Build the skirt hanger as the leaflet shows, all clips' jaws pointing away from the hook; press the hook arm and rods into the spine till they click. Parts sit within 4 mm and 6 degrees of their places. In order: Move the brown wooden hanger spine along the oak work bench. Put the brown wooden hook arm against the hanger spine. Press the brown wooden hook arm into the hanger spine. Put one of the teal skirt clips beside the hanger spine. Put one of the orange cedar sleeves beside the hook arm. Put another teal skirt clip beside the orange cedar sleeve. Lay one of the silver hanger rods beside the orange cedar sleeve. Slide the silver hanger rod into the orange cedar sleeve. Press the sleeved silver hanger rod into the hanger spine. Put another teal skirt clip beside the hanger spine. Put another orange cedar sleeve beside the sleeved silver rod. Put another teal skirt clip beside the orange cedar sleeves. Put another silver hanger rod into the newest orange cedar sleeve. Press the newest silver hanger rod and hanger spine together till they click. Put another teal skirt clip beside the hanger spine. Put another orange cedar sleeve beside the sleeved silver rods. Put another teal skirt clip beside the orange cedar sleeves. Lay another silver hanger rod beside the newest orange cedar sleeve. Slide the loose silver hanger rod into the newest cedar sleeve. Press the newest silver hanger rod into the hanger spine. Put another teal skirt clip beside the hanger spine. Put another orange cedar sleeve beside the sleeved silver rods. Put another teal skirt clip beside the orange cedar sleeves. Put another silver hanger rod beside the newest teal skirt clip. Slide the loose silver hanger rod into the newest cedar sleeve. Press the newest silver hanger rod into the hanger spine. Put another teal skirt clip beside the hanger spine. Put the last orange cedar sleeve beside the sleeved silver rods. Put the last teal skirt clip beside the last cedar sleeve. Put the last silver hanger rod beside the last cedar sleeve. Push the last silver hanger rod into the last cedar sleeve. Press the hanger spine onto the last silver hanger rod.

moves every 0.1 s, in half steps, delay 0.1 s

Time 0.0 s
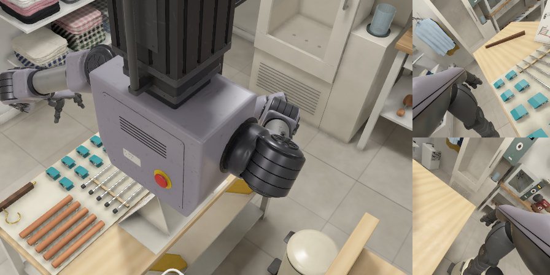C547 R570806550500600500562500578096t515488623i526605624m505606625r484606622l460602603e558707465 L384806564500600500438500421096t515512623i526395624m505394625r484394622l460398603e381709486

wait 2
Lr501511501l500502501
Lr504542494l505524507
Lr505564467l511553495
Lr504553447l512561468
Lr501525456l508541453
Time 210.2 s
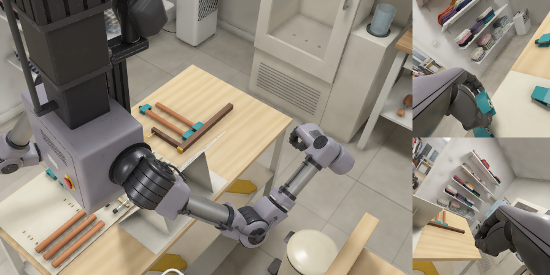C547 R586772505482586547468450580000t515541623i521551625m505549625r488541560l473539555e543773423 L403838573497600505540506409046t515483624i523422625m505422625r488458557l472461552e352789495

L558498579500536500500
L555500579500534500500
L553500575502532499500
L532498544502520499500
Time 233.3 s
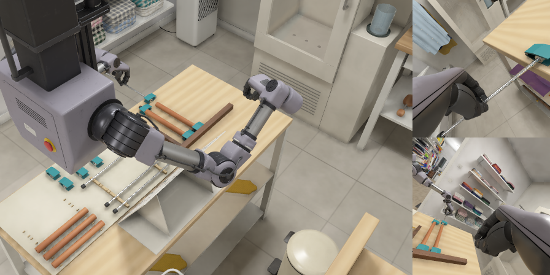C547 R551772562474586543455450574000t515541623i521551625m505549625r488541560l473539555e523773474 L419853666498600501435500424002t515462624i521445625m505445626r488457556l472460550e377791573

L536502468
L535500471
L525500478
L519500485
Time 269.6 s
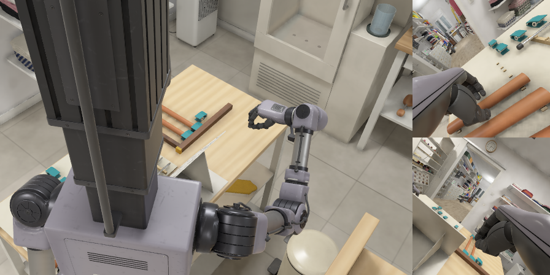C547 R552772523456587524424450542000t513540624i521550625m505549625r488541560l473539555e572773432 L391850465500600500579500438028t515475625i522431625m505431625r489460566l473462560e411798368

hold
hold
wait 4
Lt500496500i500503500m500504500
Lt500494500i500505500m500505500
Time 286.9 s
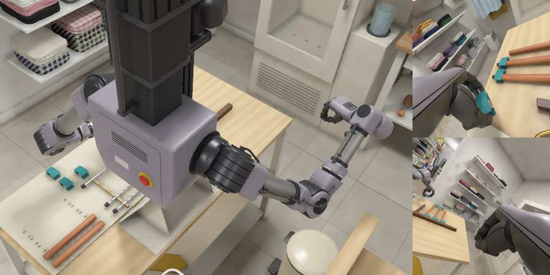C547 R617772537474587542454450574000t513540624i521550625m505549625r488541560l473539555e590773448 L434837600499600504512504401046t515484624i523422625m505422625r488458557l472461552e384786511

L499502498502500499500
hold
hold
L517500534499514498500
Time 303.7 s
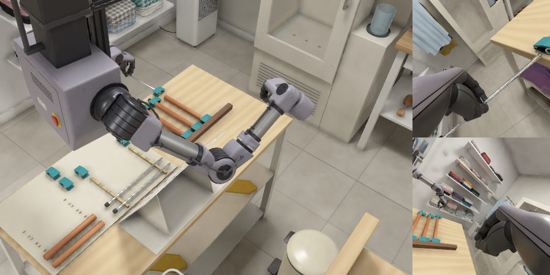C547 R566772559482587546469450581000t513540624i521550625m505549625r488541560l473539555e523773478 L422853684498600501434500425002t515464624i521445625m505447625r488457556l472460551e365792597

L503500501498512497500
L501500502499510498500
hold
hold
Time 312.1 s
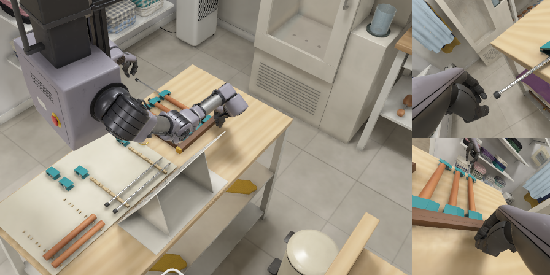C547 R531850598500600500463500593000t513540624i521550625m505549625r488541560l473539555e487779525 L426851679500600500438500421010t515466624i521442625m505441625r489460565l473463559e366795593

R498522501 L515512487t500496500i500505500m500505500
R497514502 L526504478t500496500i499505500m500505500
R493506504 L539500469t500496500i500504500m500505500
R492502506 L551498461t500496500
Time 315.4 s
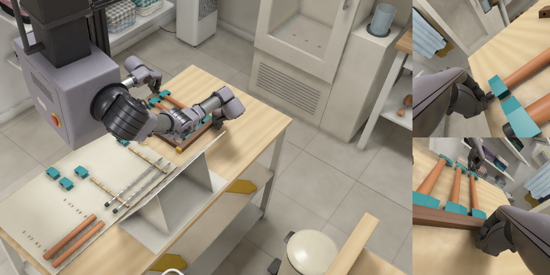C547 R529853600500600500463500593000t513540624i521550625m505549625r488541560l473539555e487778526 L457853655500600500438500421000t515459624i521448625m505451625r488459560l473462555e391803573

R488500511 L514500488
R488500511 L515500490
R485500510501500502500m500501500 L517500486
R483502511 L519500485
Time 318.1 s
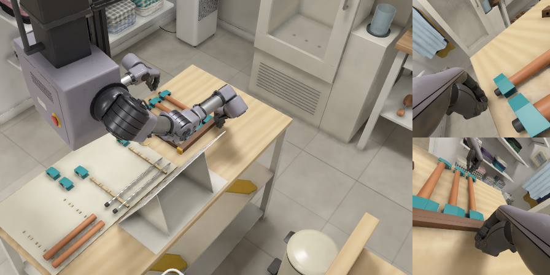C547 R531847599500600501463500593000t514540624i521550625m505550625r488541560l473539555e487779524 L455850657500600500438500422000t514461623i521446626m505447625r489459561l473462555e389803575

R525410490 L496454498500498500500t500526501i502474500m500474500r500501505
R548420482 L489458495500492500500i501485498m500484499l500500502
R567430474 L482466491500488500500r500500501
R572438471 L477478487500484500500
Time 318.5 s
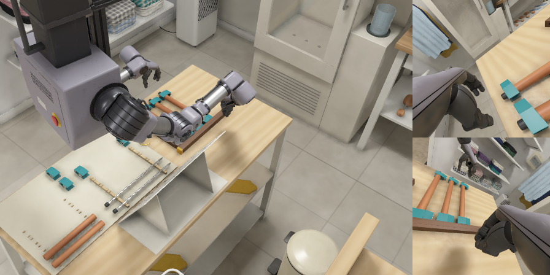C547 R539828596501600501463500593000t514540624i521550625m505550624r488541560l473539555e488780523 L453840656500600501441501419056t514489625i524418626m505418626r489460566l473463559e387803575

R576438470 L473490485500482500500
R576440470 L473496485501484502500t501500500
R574440469 L473500485501484502500
R571438466501500502500 L473500485500482500500
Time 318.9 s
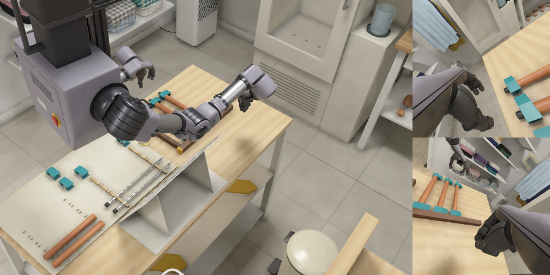C547 R555814589500600500463500593000t514540624i521550625m505550624r488541560l473539555e501773521 L447837653500600501452501412059t515490625i524417625m505416625r489460566l473462559e384804570

R566434462507500503500 L473500485500482500500
R551428454513500505500 L473500485500484500500
R535424445520500508500 L471502486500484500500
R516428441527500511500 L471502486501484502500
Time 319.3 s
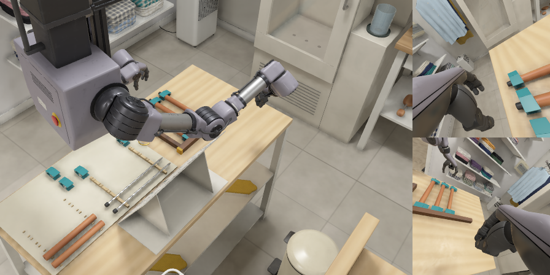C547 R568799580497600508463492593000t514540624i521550625m505550624r488541560l473539555e513766516 L441837649500600501464501407058t515490625i524417625m505416625r489460566l473462559e380804566

R500428440531502513500 L473500485501482502500
R491432436533500514500 L472500483502482499500
R486434437533500514500 L472500483502484499500
R484438441532500515500 L473502485501484502500
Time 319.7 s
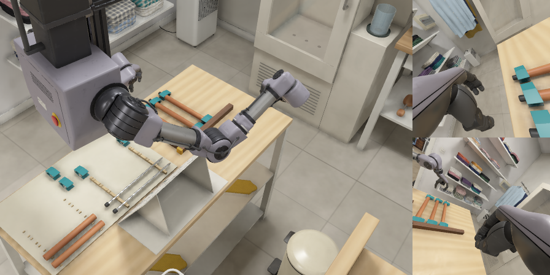C547 R568782568489595530465468588000t514540624i521550625m505550624r488541560l473539555e519771497 L434837646500600502476502403058t515490625i524417625m505416625r489460566l473462559e376805561

R486440447532500515500 L477500487501484502500
R491462465521500510500t502504499 L484500491501490502500
hold
hold
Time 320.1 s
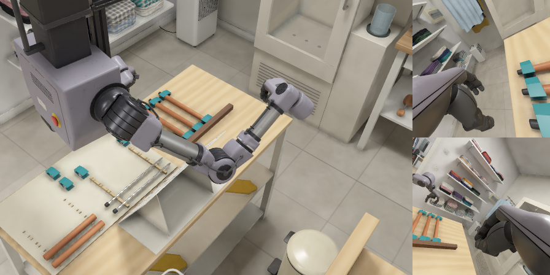C547 R566772558483587546468451581000t514540624i521550625m505550624r488541560l473539555e522773478 L430838643500600503485503401058t515490625i524417625m505416625r489460566l473462559e374805557

Rt501504499
hold
hold
hold
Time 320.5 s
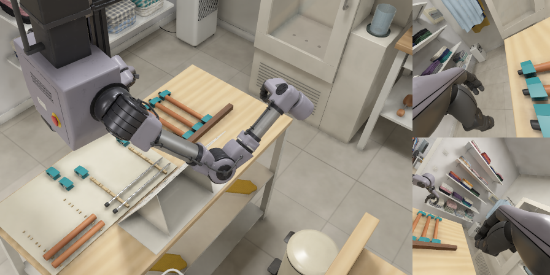C547 R566772559482587547469450581000t514540624i521550625m505550624r488541560l473539555e522773477 L430838643499600503485503401058t515490625i524417625m505416625r489460566l473462559e374805557

L502500499
hold
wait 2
B500499501
B496495505
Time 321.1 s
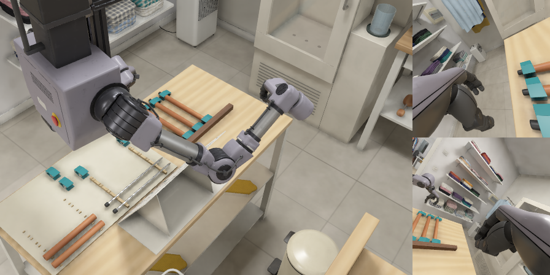C547 R566772559482587547469450581000t514540624i521550625m505550624r488541560l473539555e523773478 L430838643499600503485503401058t515490625i524417625m505416625r489460566l473462559e375805557

B490488512
B484480521
B478473530
B472465538
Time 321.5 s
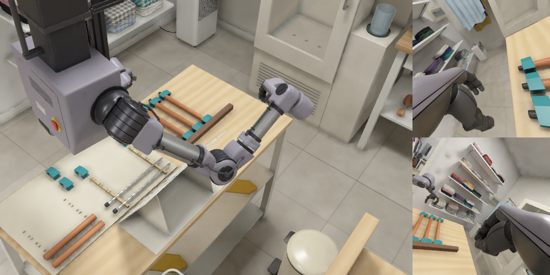C547 R564772559480587546466450580000t514540624i521550625m505550624r488541560l473539555e524773475 L426837638499600503489503401058t515490625i524417625m505416625r489460566l473462559e373805549

B467459545
B463454549
B461450553
B460449555
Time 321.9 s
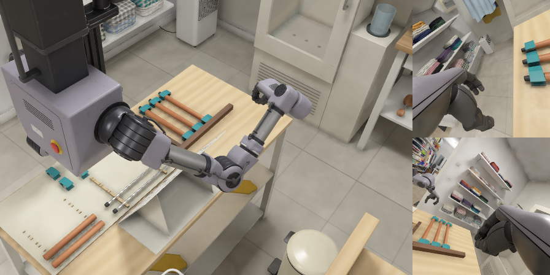C547 R557772556474587543455450574000t514540624i521550625m505550624r488541560l473539555e528773468 L410837616499600503502503400058t515490625i524417625m505416625r489460566l473462559e369805521

B460449555
L499500503500500500500 B460448556
Rt501503499i500498499 L501502497 B462451552
B464454550
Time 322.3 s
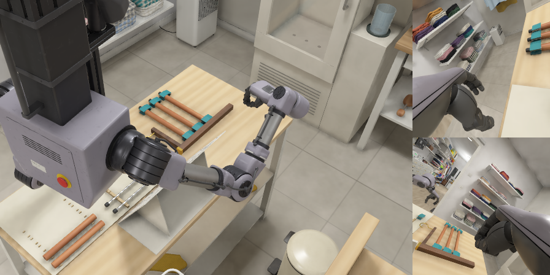C547 R549772551468587538444450566000t514540624i521550625m505550624r488541560l473539555e536773460 L394838585499600502519503402058t515490625i524417625m505416625r489460566l473462559e370805485

B468461543
B472466538
B478473530
B484480522
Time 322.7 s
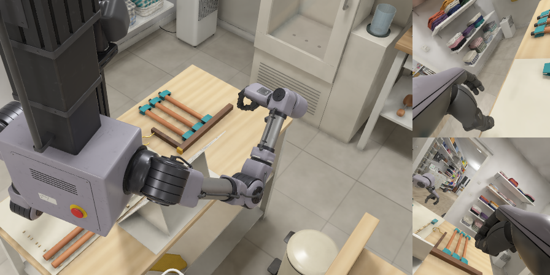C547 R544772546463587533435450558000t514540624i521550625m505550624r488541560l473539555e543773454 L385838559499600502532503405058t515490625i524417625m505416625r489460566l473462559e375805457

B491489512
hold
hold
hold
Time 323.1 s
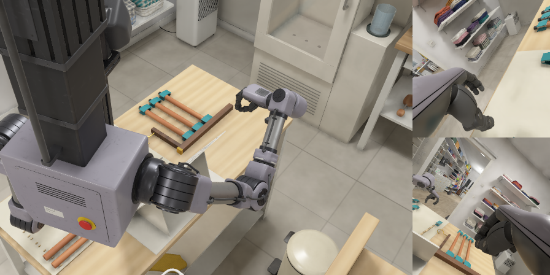C547 R542772544461587531433450555000t514540624i521550625m505550624r488541560l473539555e545773452 L383838550498600502536503407058t515490625i524417625m505416625r489460566l473462559e377805447

hold
hold
hold
L484500477500484500500
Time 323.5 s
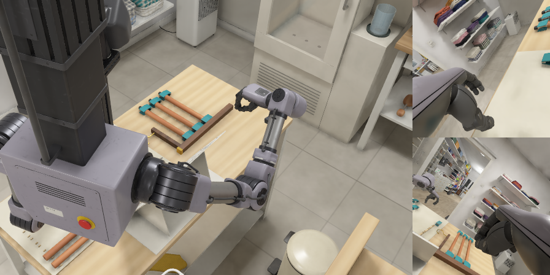C547 R542772545461587532433450555000t514540624i521550625m505550624r488541560l473539555e545773453 L383838551498600502536503407058t515490625i524417625m505416625r489460566l473462559e377805448

L470500452502470500500
L467500442502466502500
Rt501504499i500498500 L465502442502464502500
L466500446502464500500
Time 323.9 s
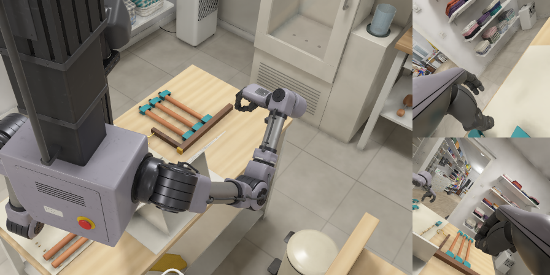C547 R542772545461587531433450555000t514540624i521550625m505550624r488541560l473539555e545773452 L378837542497600503552504415058t515490625i524417625m505416625r489460566l473462559e377804441

L466502444500464500500
L468514448500466502500
L473522458502472502500
L484516473500482502500
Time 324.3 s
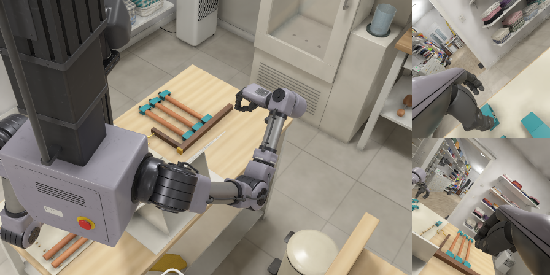C547 R542772545461587532433450555000t514540624i521550625m505550624r488541560l473539555e545773452 L370839529496600503575505434058t515490625i524417625m505416625r489460566l473462559e375802430

L493506490
hold
hold
hold
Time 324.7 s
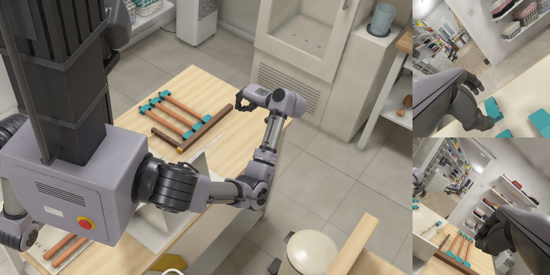C547 R542772545461587532433450555000t514540624i521550625m505550624r488541560l473539555e545773452 L369841527495600503578506438058t515490625i524417625m505416625r489460566l473462559e375802430

hold
hold
L500500502
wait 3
L498520500500500498500
L496542502
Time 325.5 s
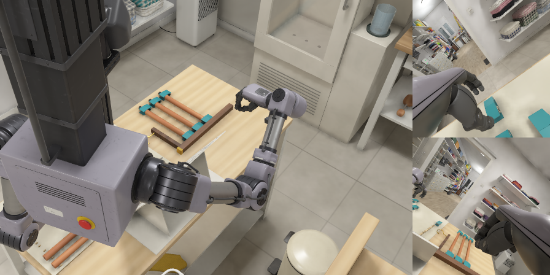C547 R542772545461587532433450555000t514540624i521550625m505550624r488541560l473539555e545773452 L369841527495600503578506438058t515490625i524417625m505416625r489460566l473462559e375802430

L498548502
L498544502
L500526500
hold
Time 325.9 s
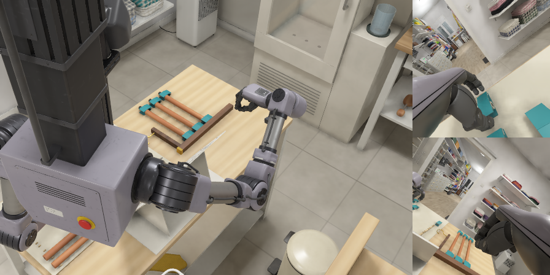C547 R542772545461587532433450555000t514540624i521550625m505550624r488541560l473539555e545773452 L368850527496600503578505438058t515490625i524417625m505416625r489460566l473462559e374802430

L500500500
hold
Lt500499500i500502500m500502500
Lt500496500i499505500m500505500
hold
Lt500496500i500505500m500505500
